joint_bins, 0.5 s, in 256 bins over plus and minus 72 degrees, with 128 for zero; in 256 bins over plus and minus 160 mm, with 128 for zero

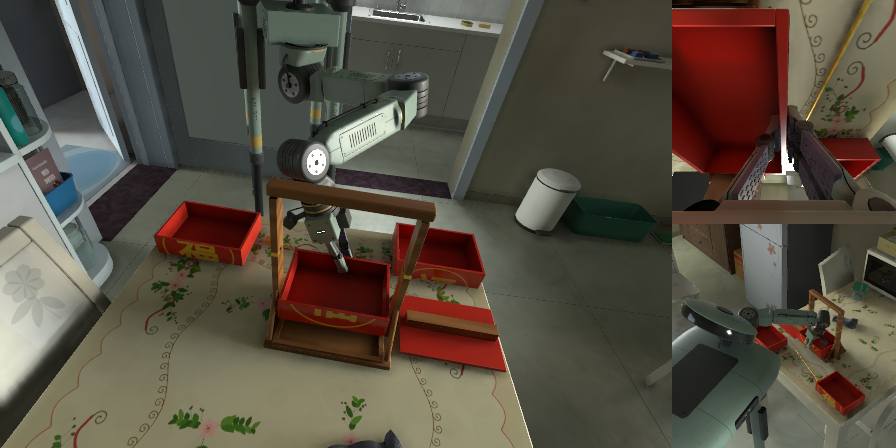R joints -37 101 95 97 -82 -96 -125, 784 -20 833, 16 34 -93, -92 40 -1, 5. Torso joints 610. Base. Camera 1245 -210 1346, -73 26 -63, 27 96 9

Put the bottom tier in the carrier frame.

136 125 132 116 131 132 131 0 129 128 128 128
